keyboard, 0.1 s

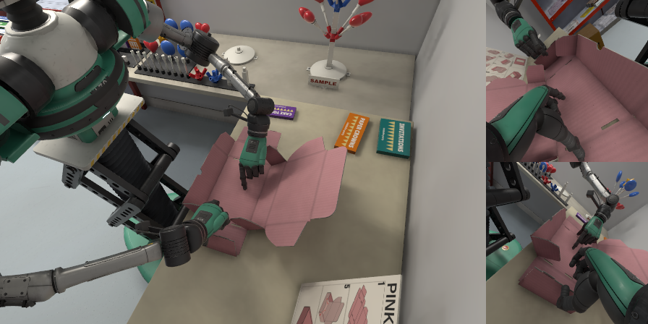R -162 709 326, 4 100 7, 33 -8 94, 25, tips 16 22 105, 15 81 110, 6 43 74, -10 40 66, -21 39 59. L -60 761 535, 1 100 -3, 34 2 94, 75, tips 14 16 120, 15 -103 124, 6 -44 74, -10 -40 66, -22 -39 59. Base. Camera 773, -9 79 61, 99 11 0

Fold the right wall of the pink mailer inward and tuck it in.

R> d1 w4 i3 l1 z5 thumb 0 -2 1 L> x15
